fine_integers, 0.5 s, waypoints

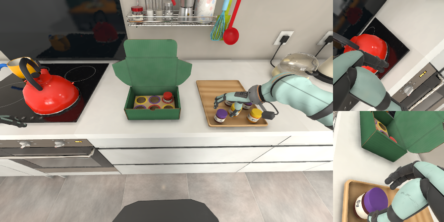R 470 -249 982, 8 9 -99, 61 78 12, 54, tips 13 6 105, 18 73 106, 3 72 105. L 328 449 1037, 0 0 -100, -100 0 0, 81, tips 13 10 103, 18 -89 104, 3 -89 105. Base. Head -2 42. Camera 141 -2 1364, 66 -2 -76, -3 -100 0
46961,-24944,98209,10149,29243,1729,5422,1290,564,10465,1787,7273,10559,323,7219,10538,32839,44934,103732,22190,-22211,-3,8060,1268,1030,10332,1784,-8899,10428,345,-8948,10526,0,0,0,-297,7281

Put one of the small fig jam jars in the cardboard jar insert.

46955,-24983,96233,10278,29203,1718,3718,1297,1439,10471,1785,6314,10564,327,6356,10541,32842,44918,103745,22193,-22214,-3,8060,1268,1030,10332,1784,-8899,10428,345,-8948,10526,1,-14,2,-294,7281
